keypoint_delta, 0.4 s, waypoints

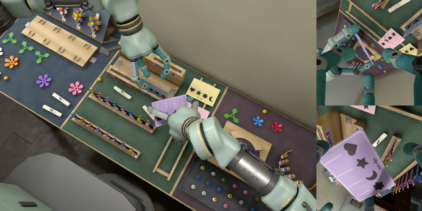R 63 724 243, -25 83 49, -73 17 -67, 122, tips 0 -73 147, 56 32 148, -60 35 146. L 1 633 325, 33 84 -43, -48 54 69, 47, tips 0 31 147, 28 -16 147, -27 -15 147. Base. Camera 897, 3 93 36, 100 -3 0

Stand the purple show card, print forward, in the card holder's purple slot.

R502500513427451525495484516t500504501i500500500m504495501 L494494498504499495516489499t500500500i500500500m500500500 B501500500
